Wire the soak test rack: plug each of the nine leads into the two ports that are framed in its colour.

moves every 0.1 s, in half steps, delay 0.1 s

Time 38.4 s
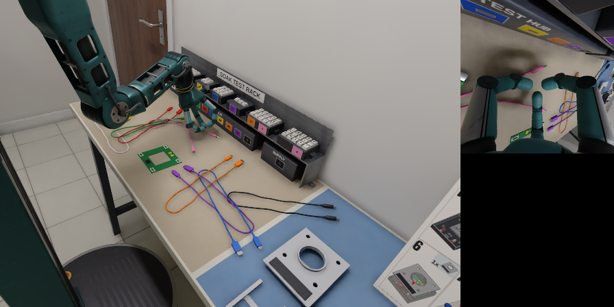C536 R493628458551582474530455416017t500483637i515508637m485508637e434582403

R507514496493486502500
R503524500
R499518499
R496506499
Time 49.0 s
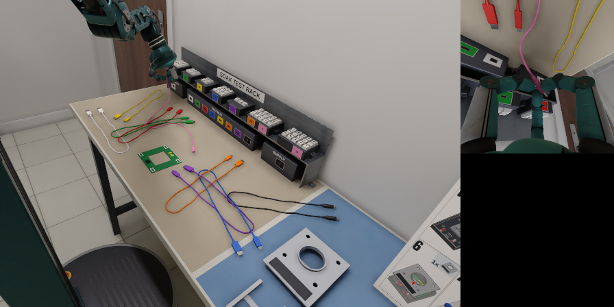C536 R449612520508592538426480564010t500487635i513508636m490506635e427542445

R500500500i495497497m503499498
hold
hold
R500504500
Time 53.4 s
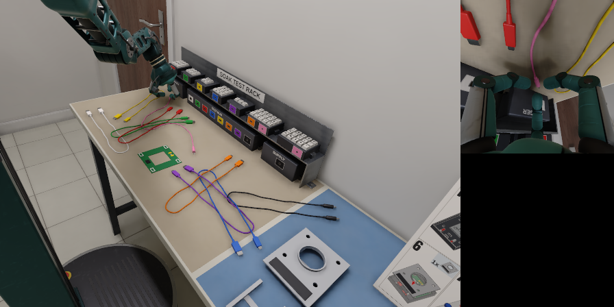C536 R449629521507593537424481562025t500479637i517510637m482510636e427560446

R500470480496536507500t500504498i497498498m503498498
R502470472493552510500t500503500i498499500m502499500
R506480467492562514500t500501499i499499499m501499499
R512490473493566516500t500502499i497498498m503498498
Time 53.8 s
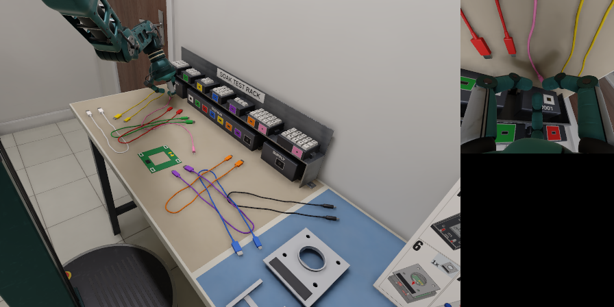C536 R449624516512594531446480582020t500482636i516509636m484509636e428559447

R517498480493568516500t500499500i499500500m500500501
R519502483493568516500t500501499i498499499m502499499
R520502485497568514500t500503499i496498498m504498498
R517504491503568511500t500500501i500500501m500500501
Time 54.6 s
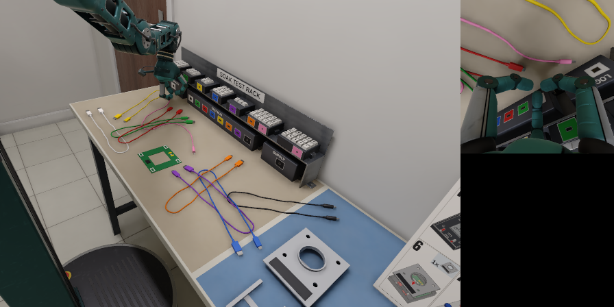C536 R456625510518596522545472585015t500484636i513508635m486508636e438553451

R508500466530562509500t500500501
R505494446527562515500
R503490433523562519500
R506490433516564518500
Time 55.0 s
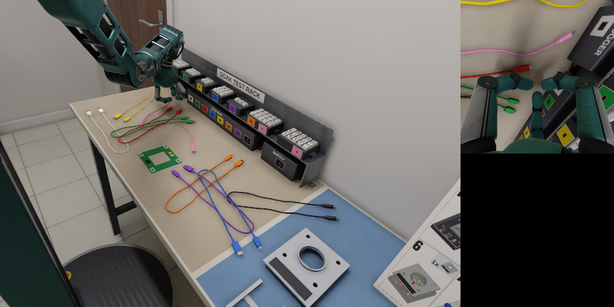C536 R458624502522592531580464548016t500484637i514508636m485508636e438569433

R510494440509566517500
R512496450507566515500
R512498456510568510500
R512500462511568503500
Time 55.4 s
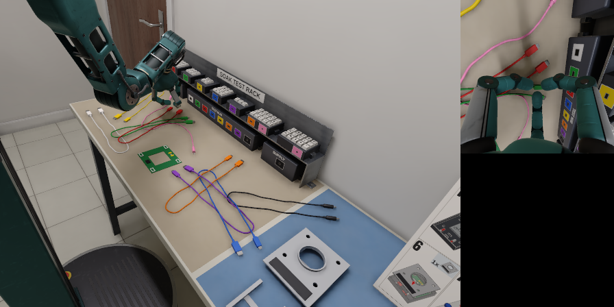C536 R460622489526593527596473500016t500484637i514508636m485508636e436578416

R509500464514568497500
R508500466515568493500
R508502469515566493500
R508510474514558491500
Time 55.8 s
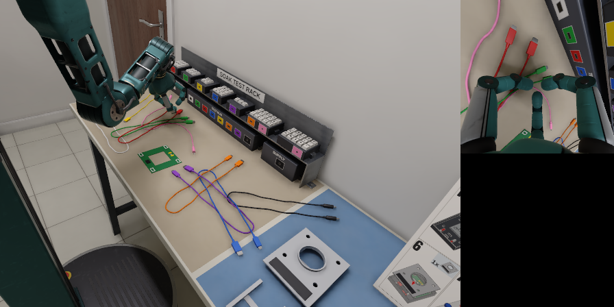C536 R462622481540590519583474450016t500484637i514508636m485508636e430582404

R507520479510550490500
R505528483507538493500
R504530487504526496500
R501520493503514497500
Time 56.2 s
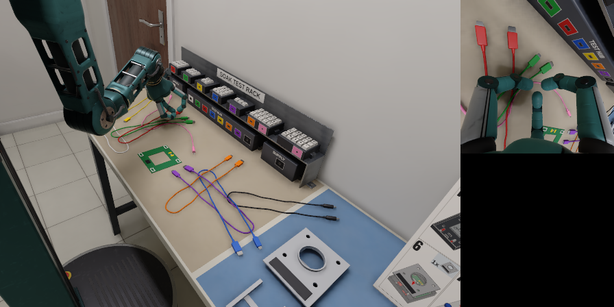C536 R464627477550586510560474424016t500484637i514508636m485508636e426584396

hold
hold
hold
R507504501495488509500t500494500i505503500m495503500
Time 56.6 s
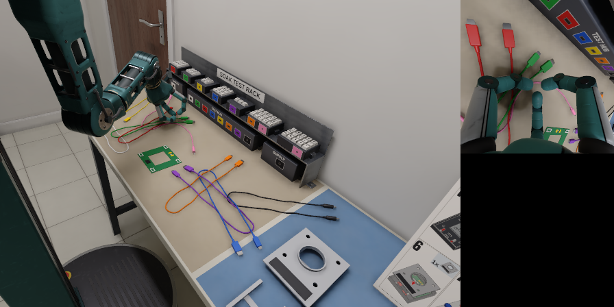C536 R464628476551586509556475421016t500484637i514508636m485508636e426584394

R516504504488474519500t500492500i507504500m494504500
R526504508484464526500
R531506511482456530500
R531508511482454533500
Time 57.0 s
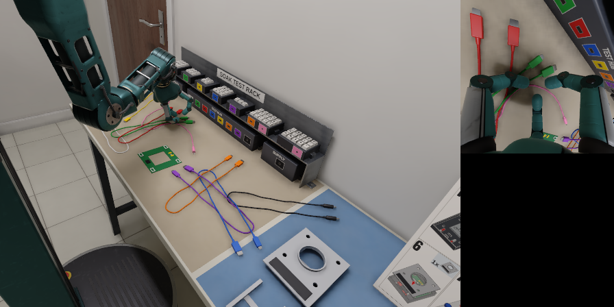C536 R467630477536593510575477437030t500476637i520512636m480512636e430583400

R531506511481454534500
R531506511479452533500
R530506512481454532500
R520512508486468523500
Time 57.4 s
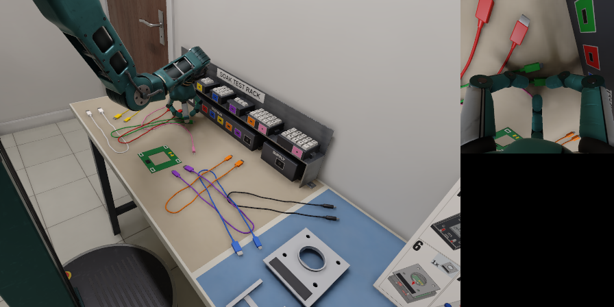C536 R473632479510599504595492471032t500476637i521512636m479512636e444576416

R510520504492484514500
R503522500
R501518499
R500512497500516500500
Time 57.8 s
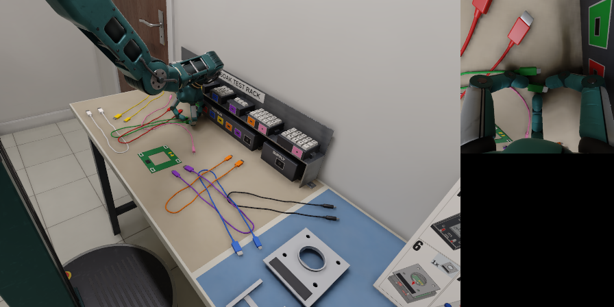C536 R475635480500600500598500482032t500476637i521512636m479512636e453569425

R500504500500530500500
R500500500500524500500
hold
hold
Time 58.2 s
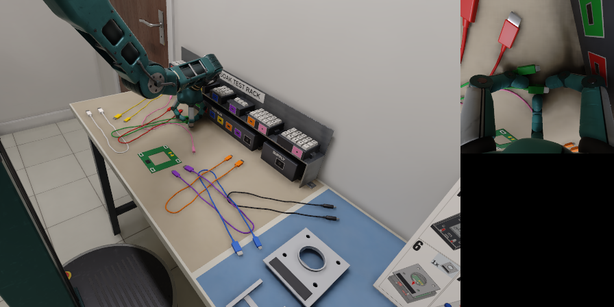C536 R475636480500600500595500467032t500476637i521512636m479512636e452571423

R500502500t500504500i498499500m502499500
R500504500t500506500i496498500m504498500
Rt500506500
Rt500504500i496498500m504498500
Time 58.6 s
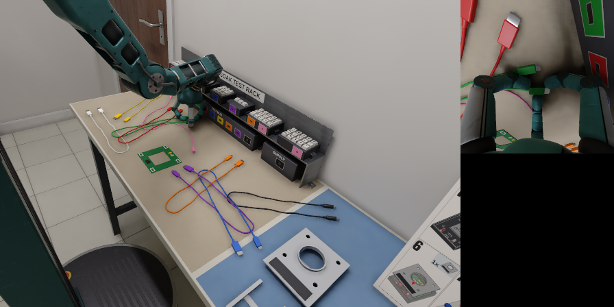C536 R475637480500600500595500467025t500480636i519511636m482511636e452571423

Rt500498500i496498500m504498500
Ri496498500m499500500
Rt500501499i499499499m502499499
Rt500504498i496498497m505497497
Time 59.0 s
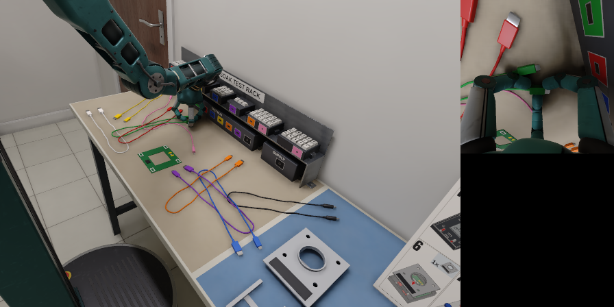C536 R475636480500600500595500467023t500479636i516509637m483510637e452571423

Rt500506497i494497495m508496495
R500500500
R500492500
R500484500
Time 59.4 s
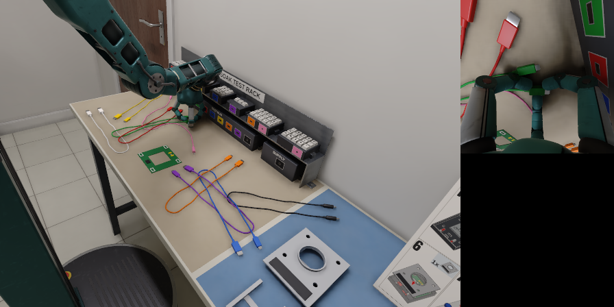C536 R475636480500600500595500467020t500482635i516509636m483510636e452571423

R500480500
R500480500
R500482500
R500486500
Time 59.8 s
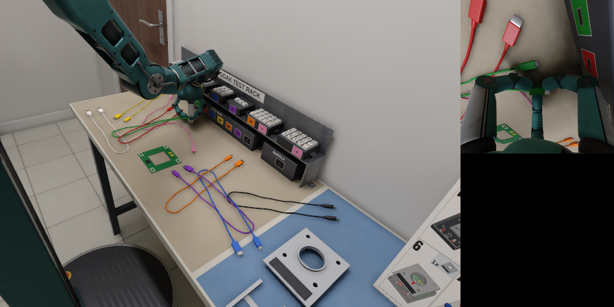C536 R475632480500600500595500467020t500482635i516509636m483510636e452571423

R500492500
hold
hold
hold
R494500477500512500500
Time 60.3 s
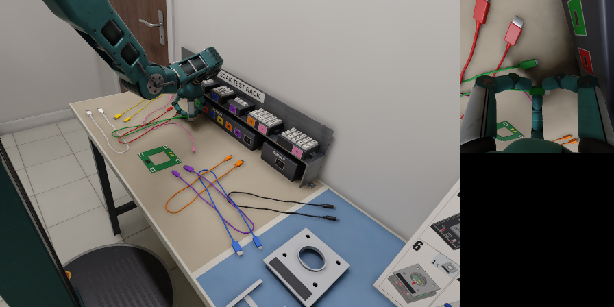C536 R475631480500600500595500467020t500482635i516509636m483510636e452571423

R486502454500526500500
R480504431500536500500
R479504418499544499500i494497496m507497496
R477504411499546499500i494497496m507497496
